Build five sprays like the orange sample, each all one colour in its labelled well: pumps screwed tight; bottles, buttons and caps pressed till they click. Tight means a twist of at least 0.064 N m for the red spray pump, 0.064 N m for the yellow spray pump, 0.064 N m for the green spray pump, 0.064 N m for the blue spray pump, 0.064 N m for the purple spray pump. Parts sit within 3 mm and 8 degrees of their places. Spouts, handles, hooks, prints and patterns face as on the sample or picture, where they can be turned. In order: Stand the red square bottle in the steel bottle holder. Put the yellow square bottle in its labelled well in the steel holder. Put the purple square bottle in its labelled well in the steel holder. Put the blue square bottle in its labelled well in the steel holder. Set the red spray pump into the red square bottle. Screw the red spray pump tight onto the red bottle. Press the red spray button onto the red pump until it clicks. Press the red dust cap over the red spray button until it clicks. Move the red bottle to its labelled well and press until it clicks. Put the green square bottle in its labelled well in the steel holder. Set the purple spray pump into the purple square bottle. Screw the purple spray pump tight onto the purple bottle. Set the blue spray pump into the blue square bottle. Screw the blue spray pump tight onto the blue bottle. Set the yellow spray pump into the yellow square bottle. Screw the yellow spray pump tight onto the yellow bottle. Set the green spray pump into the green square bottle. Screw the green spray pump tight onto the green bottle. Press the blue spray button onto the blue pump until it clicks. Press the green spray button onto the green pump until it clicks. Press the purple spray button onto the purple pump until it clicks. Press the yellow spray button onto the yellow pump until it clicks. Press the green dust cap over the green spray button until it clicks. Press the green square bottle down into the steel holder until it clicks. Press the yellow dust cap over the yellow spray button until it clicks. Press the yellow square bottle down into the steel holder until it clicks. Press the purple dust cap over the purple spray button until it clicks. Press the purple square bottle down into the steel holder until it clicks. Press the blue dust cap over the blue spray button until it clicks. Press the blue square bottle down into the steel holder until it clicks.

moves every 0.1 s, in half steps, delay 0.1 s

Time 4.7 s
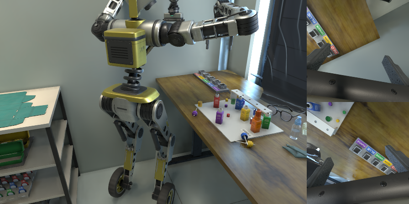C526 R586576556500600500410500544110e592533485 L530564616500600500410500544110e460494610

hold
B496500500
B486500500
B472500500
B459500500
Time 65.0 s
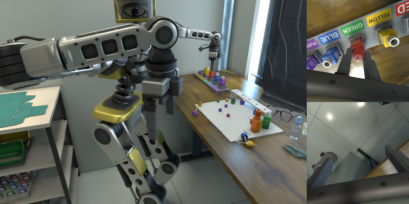C526 R502576367500600500539500592110e432533357 L595623610500600500535500594024e525555597

L500502500502600500500e500502500
L500502500502608500500
L502502500500610500500
L502502500500610500500e502500500
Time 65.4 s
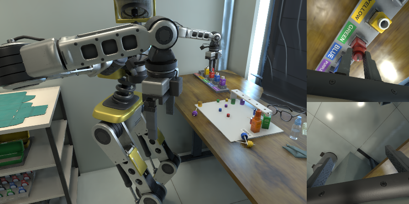C526 R502576367500600500539500592110e432533357 L595623609500600500585500552024e525554597

L502502500500610498500
L500502502500610498500
L502502502500610500500e498504498
L502502500500610500500
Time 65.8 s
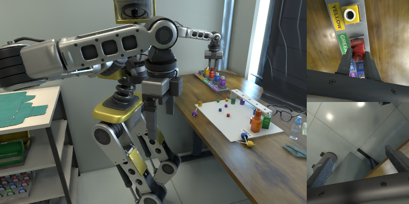C526 R502576367500600500539500592110e432533357 L595623610500600500596500473024e525554598

L502502500500610498500
L502502500500610498500
L502502500500610500500e500502500
L502502500500610500500
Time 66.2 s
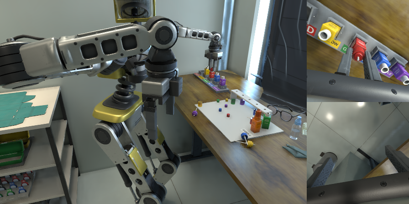C526 R502576367500600500539500592110e431532357 L595623610500600500546500411024e525554597

L502504500498610500500
L502504498498610500500e500504498
Re500500500 L502504498500610500500
L502504498500610498500
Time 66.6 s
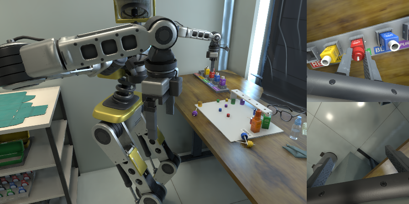C526 R502576367500600500539500592110e431532357 L595623610500600500466500406024e525554597

L500504500500610500500
L500504500500610500500
L500504500500610500500
L500504500500610500500
